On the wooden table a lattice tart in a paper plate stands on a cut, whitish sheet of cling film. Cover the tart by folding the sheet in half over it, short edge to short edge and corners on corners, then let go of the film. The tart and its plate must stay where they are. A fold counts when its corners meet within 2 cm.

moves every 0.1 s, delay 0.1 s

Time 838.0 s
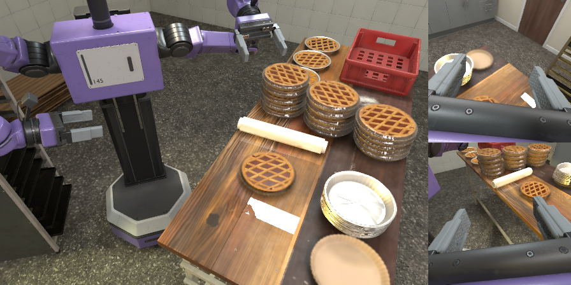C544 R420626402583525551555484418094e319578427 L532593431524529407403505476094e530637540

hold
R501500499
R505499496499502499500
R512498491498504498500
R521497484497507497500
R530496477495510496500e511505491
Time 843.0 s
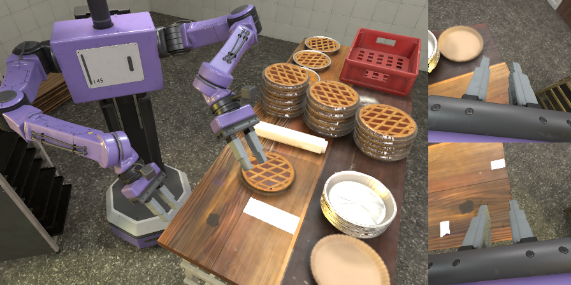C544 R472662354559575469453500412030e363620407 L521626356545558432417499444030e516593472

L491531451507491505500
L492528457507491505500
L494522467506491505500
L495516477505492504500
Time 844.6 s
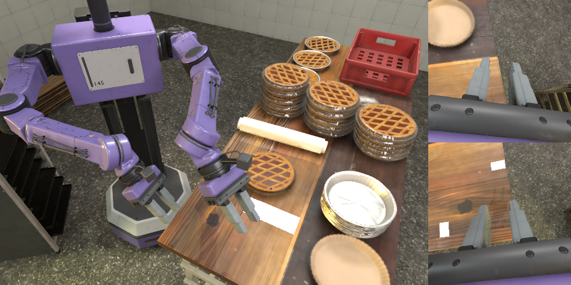C544 R472666354559574468453500412030e363626407 L517645335550569448428500430030e488613447

R500524500e500522500 L500524500e502520501
R499520500e500520500 L500520501e501520501
R499520501e500520500 L500520501e500521500
R500520500e500521500 L500520501e500522500
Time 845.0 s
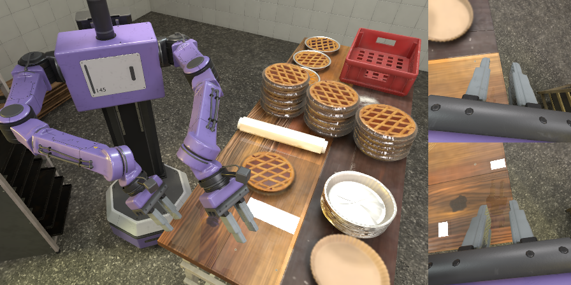C544 R472675354559574468453500412030e363634407 L517653335550569448428500430030e489620447

R500523500e501523500 L500523500e499523500
R500525500e501525500 L500525500e500525500
R500525501e501525500 L500525500e500525500
R500524500e501524500 L500524500e500524500
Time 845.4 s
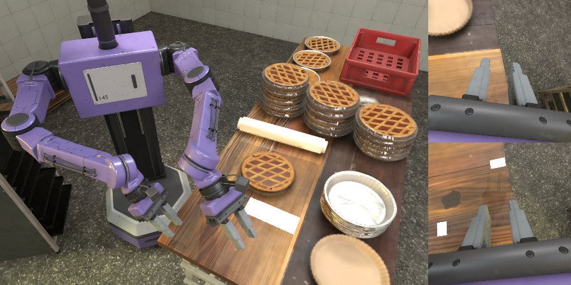C544 R472683354559574468453500412030e363643407 L517662335550569448428500430030e488629447

R500520500e501522500 L500520500e499522500
R500514500e501518500 L500514500e498519500
Le498511500
hold
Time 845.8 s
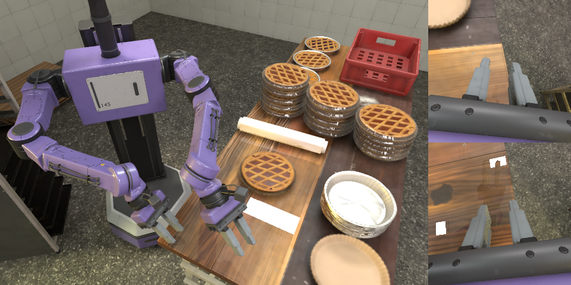C544 R472690354559574468453500412030e363649407 L517669335550569448428500430030e488636447

hold
hold
hold
hold
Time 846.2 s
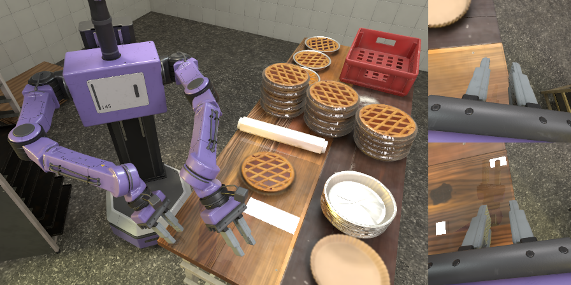C544 R472690354559574468453500412030e363649407 L517669335550569448428500430030e488635447

R500501500
R499503500
R499506499501500501500
R499507499
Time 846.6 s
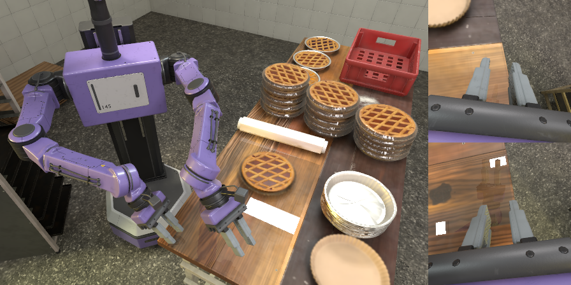C544 R472691354559574468453500412030e363650407 L517669335550569448428500430030e488636447

R499507499
R500506500
R500505500
R500505500
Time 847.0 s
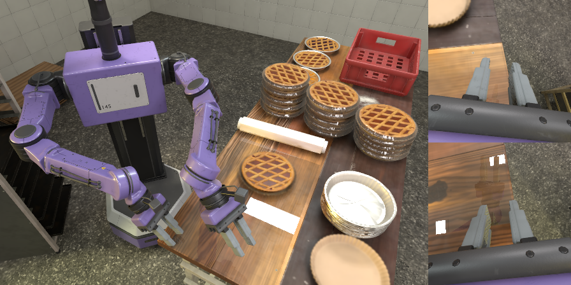C544 R472693354559575469453500412030e364651407 L517669335550569448428500430030e488636447

R500505500
R500505500
R500504500
R500500500
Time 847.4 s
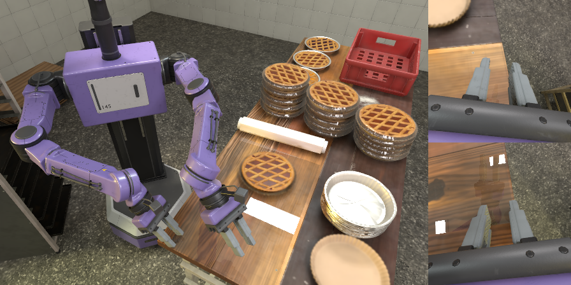C544 R472694354559574469453500412030e364651407 L517669335550569448428500430030e488636447

hold
hold
hold
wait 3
R500501500
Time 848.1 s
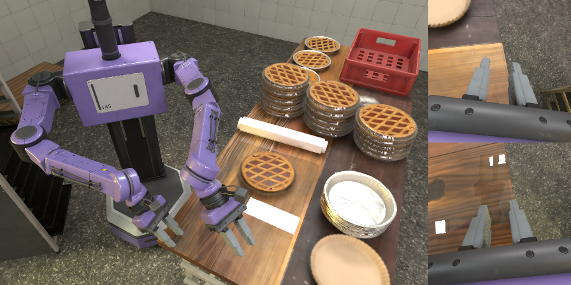C544 R472694354559574469453500412030e364651407 L517669335550569448428500430030e488636447

R500502500
R500503500
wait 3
R500504500
R500504501501500500497
R501504502
R501504503501500500497
R502504503501500501497
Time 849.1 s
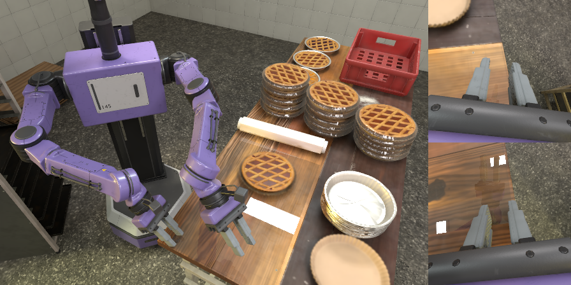C544 R472694354559574469453501412026e363651407 L517669335550569448428500430030e488636447

R502504504501500501497
R502504505501500501497
R503504505500500500497
R503504506500500500497
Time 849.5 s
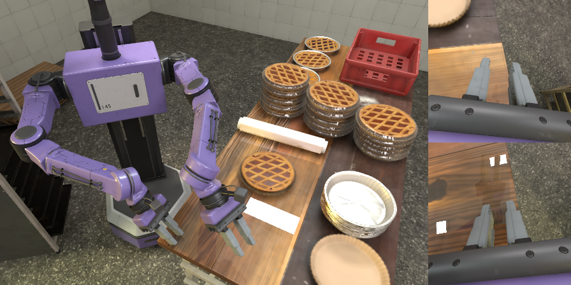C544 R472694355559574468452501412020e363651407 L517669335550569448428500430030e488636447

R503504506501500501497
R503504506501500501497
R503504506501499501497
R503504505501499500497
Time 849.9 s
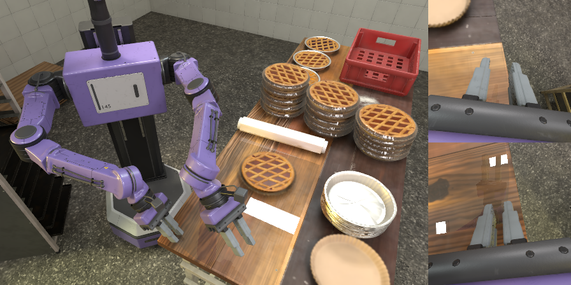C544 R473694356559574468452500412014e363651407 L517669335550569448428500430030e488636447

R503504505501499500497
R502504504501500500497
hold
R502504502501500501497
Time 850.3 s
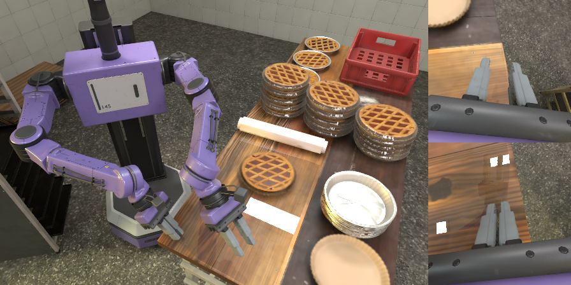C544 R473694357559574468452500412007e363651407 L517669335550569448428500430030e488635447

hold
R501504501
hold
hold
R501500502
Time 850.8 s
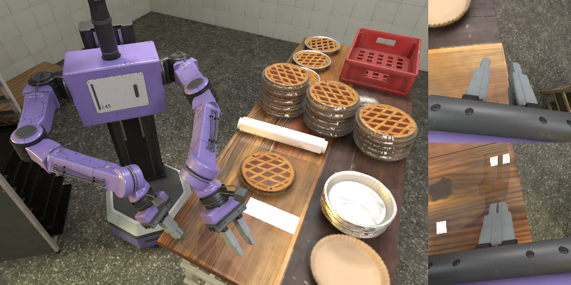C544 R473694357559574468452500412001e364651407 L517669335550569448428500430030e488636447

R501496504500499500500
R501490505
R500484506500499500500
R500482507
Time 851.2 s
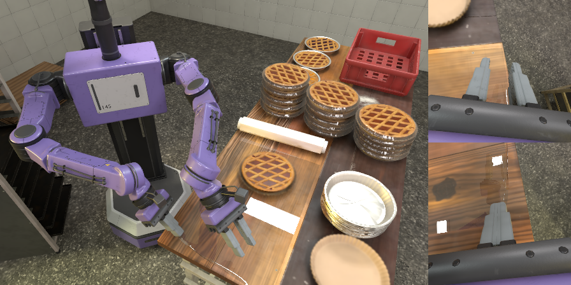C544 R473692358559574469453500412000e363649407 L517669335550569448428500430030e488636447

R500483507
R500489505
R499495502
hold
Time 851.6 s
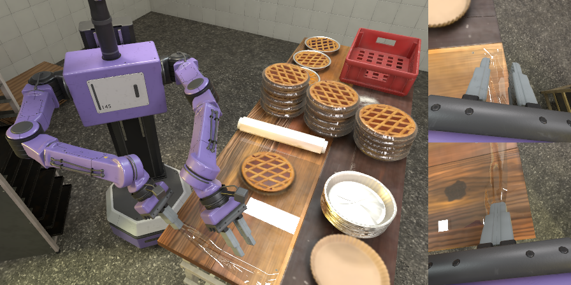C544 R473687361559575469453500412000e362647407 L517669335550569448428500430030e488636447

hold
hold
hold
hold
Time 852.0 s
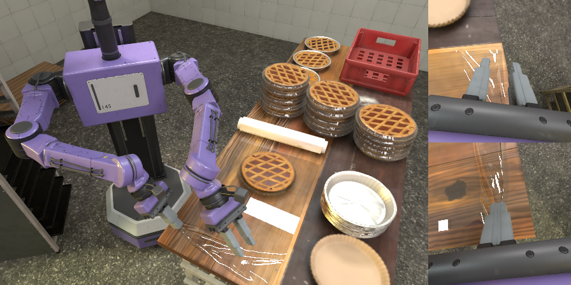C544 R473687360559575469453501412000e362647407 L517669335550569448428500430030e488636447

hold
hold
hold
hold
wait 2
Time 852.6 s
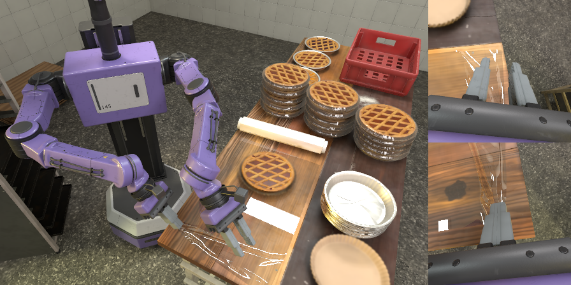C544 R473687360559575469453501412000e362647407 L517669335550569448428500430030e488636447

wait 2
R498500498500500500513
R497500495499500500523
R496500493
R496500493500500500509
R497500494
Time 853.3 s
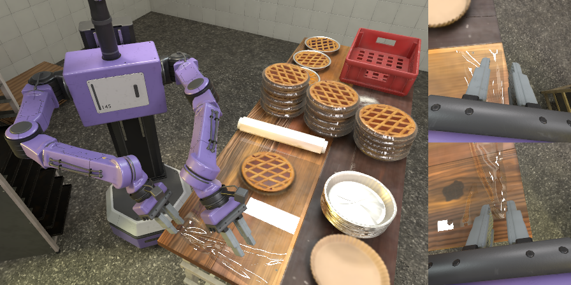C544 R472687359559574469453500412032e362647407 L517669335550569448428500430030e488636447

R497500494
hold
hold
hold
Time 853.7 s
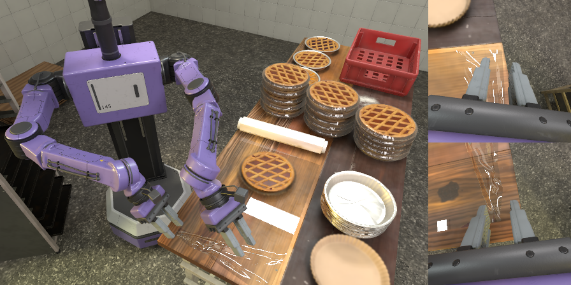C544 R471687357559575469453500412032e362647407 L517669335550569448428500430030e488636447

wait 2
R504502501500501502500
R509505502501501504500
R512510503503501506500
R511512503503500506500
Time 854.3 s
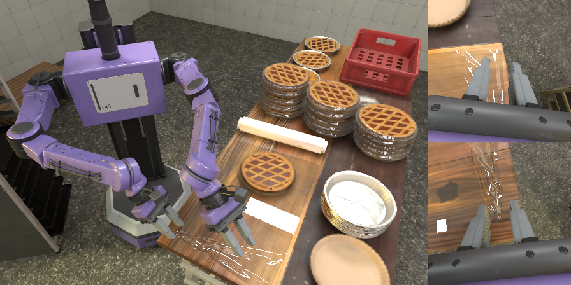C544 R473688357557576469453500412032e366647408 L517669335550569448428500430030e488636447

R507513501502500504500 L500500500
R503511500
R500509500
R500506500500500500497
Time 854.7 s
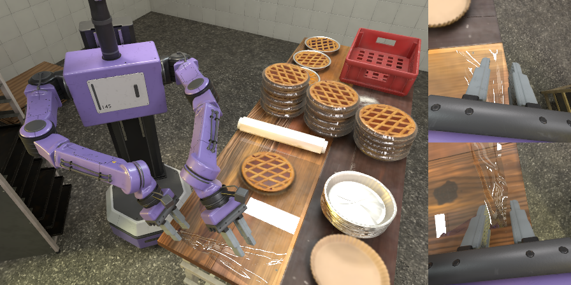C544 R476693358553580471453500412032e371648410 L517669335550569448428500430030e488636447

R499503500
R499500499500500500497
hold
R499499498500500500497
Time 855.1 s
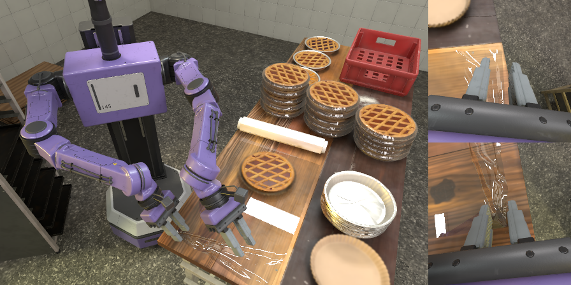C544 R475694357553580471453500412026e370648409 L517669335550569448428500430030e488636447

hold
R500500499500500500497
hold
R499500499500500500497
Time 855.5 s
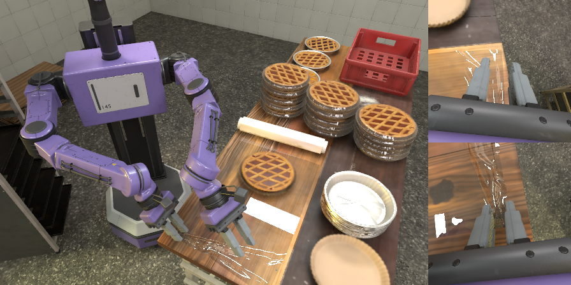C544 R475694357553580471453500412020e371648410 L517669335550569448428500430030e488636447

hold
R499500499500500500497
hold
R500500500500500500497
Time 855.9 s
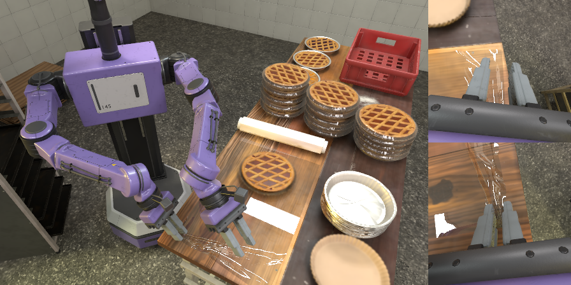C544 R475694357553580471453500412014e371649410 L517669335550569448428500430030e488636447

hold
R500500500500500500497
hold
R500500500500500500497
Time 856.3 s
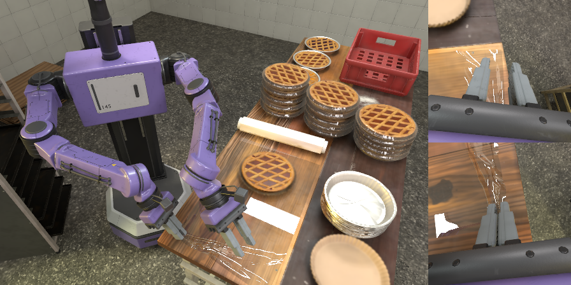C544 R475694357553580471453500412006e371649410 L517669335550569448428500430030e488636447

hold
hold
R499499500
hold
hold
R500500500
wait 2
R500497501
R501494501
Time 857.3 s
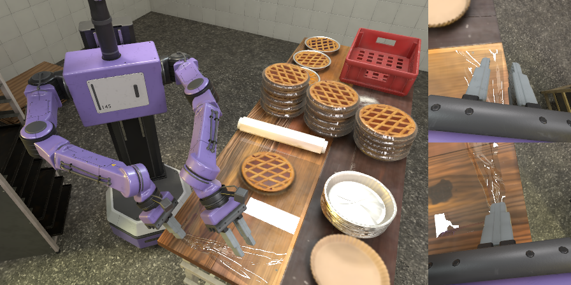C544 R475694356553580471453500412000e370648409 L517669335550569448428500430030e488636447

R501490503
R501488504
R501486506
R500487506
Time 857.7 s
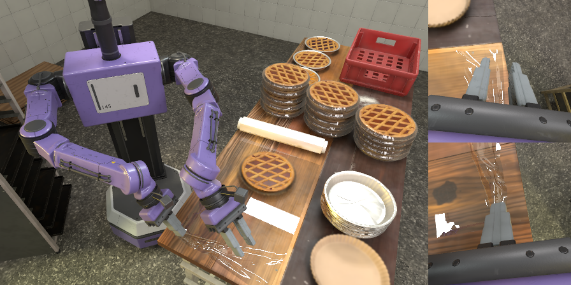C544 R475690357553580471453500412000e370646409 L517669335550569448428500430030e488636447

R500491505
hold
hold
hold
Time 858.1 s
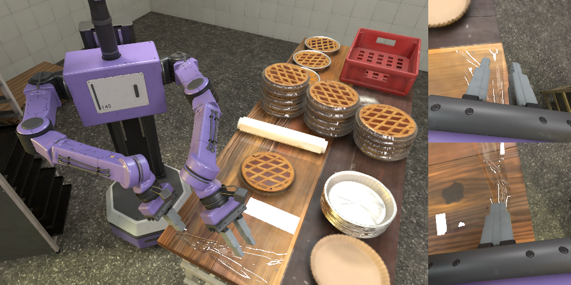C544 R475688359553580471453500412000e370645409 L517669335550569448428500430030e488636447

R499500499498500496520
R498499499496499491500
R496500498493499486500
R495500498491500483500
R494501498490500481500
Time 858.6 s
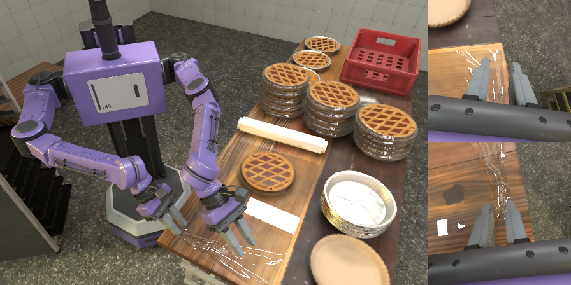C544 R474687358562572467453500412020e361649407 L517669335550569448428500430030e488636447

R495502499489500480500
R495504499489500480500
R496505500489500480500
R496506500490499481500
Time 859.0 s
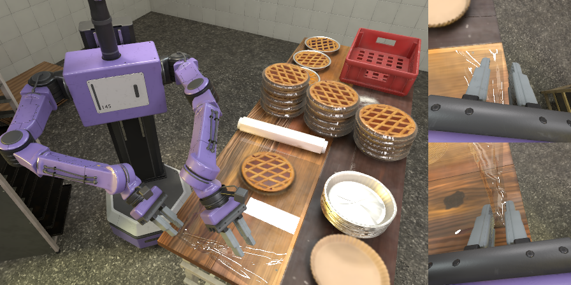C544 R473688358576550459453500412020e350658406 L517669335550569448428500430030e488636447

R497506500491499483500
R498506500493500486500
R498506500494500488500
hold
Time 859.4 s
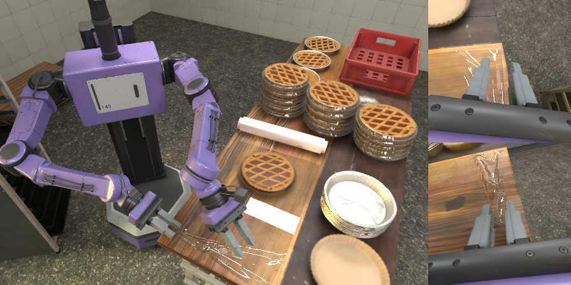C544 R472690358585530456453500412020e345672409 L517669335550569448428500430030e488636447

hold
hold
hold
hold
R500501499
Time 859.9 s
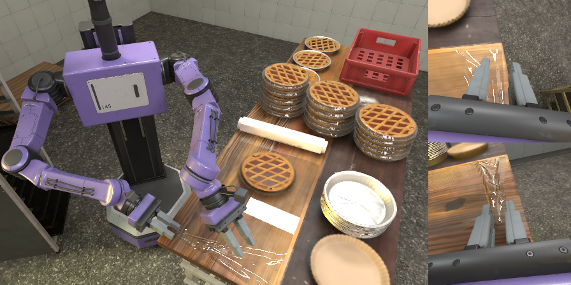C544 R471691358586525455453500411020e345675410 L517669335550569448428500430030e488636447

R500503499499501500500
R500505500
R501505500
R500504500
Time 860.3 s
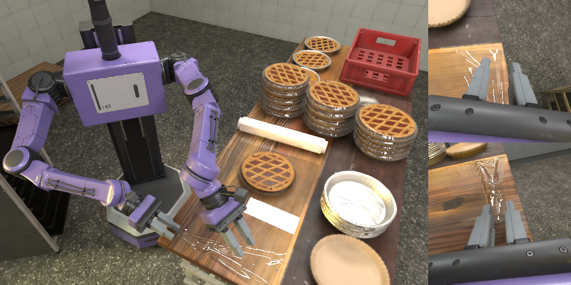C544 R471693358585524454453500412020e345677410 L517669335550569448428500430030e488636447

R500503500
R500503501
R500504501
R500505500
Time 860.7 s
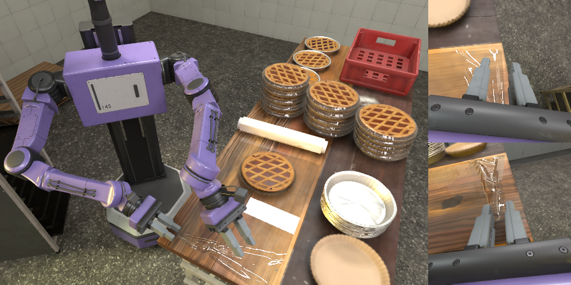C544 R471693358585524454453499412020e345677411 L517669335550569448428500430030e488636447

R500500500
hold
hold
hold
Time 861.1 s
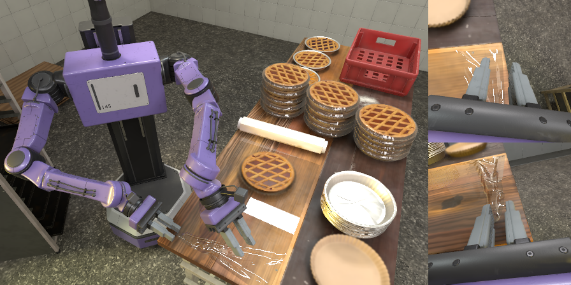C544 R471693357585524454453500412020e345677411 L517669335550569448428500430030e488636447

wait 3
R500501501
R500503501
hold
R500504500500500500497
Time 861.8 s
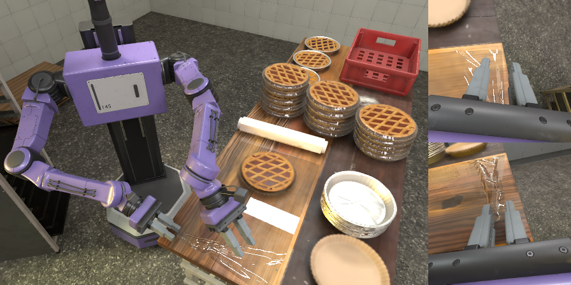C544 R471693358585524454453499412020e345678411 L517669335550569448428500430030e488636447

R501504501
R501504501501500500497
R501504502
R501505502501500501497
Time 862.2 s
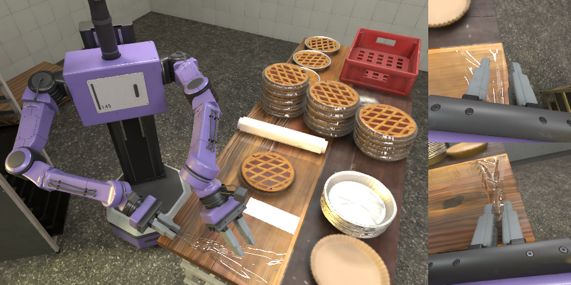C544 R472693358586523454453500412014e345678411 L517669335550569448428500430030e488636447

R502505503
R502505503500500501497
hold
R501505502501500501497
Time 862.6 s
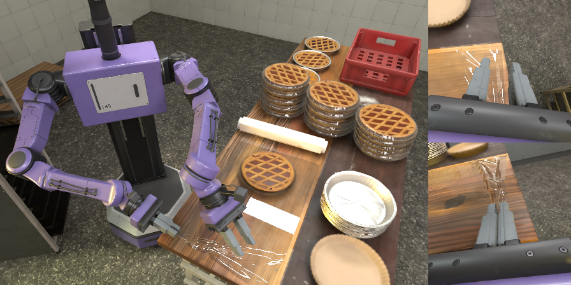C544 R472693359586523454453500412005e346679411 L517669335550569448428500430030e488636447

R502505502
R502505502
R502505503
hold
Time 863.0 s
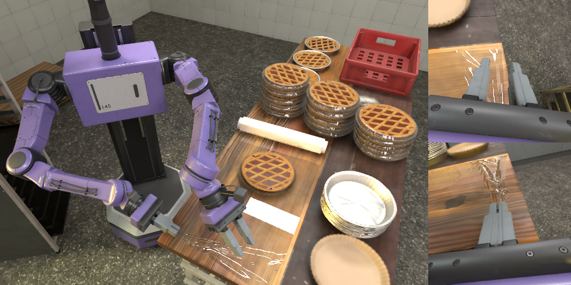C544 R472693359586523454452500412002e346679411 L517669335550569448428500430030e488636447

R502505502500500501506
hold
hold
hold
